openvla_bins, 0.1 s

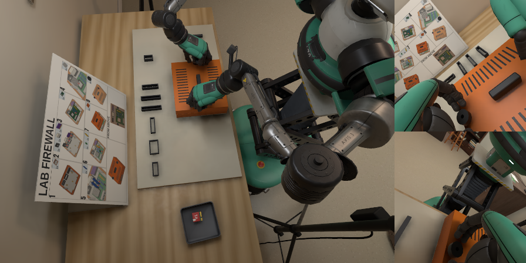R -4 -268 930, -4 39 92, 100 8 1, 36, tips 15 21 124, 24 72 126, 7 72 125, -10 40 66, -21 39 60. L 19 -101 861, -2 37 93, 100 -4 4, 36, tips 15 -22 125, 24 -72 125, 6 -72 125, -10 -40 66, -22 -39 60. Base. Camera 850, 4 -38 -92

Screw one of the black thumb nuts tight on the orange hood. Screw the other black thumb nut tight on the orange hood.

128 128 128 129 112 89 82 128 130 128 128 126 128 128 126 128 128 128 128 128 128 128 128 128 128 129 112 89 83 128 126 128 128 130 128 128 130 128 128 128 128 128 128 128 128 128 128
